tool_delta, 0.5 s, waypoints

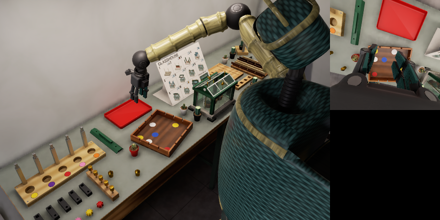R -142 878 1234, -12 99 11, 69 0 72, 50. Base. Camera 1134, 0 62 79, 100 0 0

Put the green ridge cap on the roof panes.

R554356573500486499500
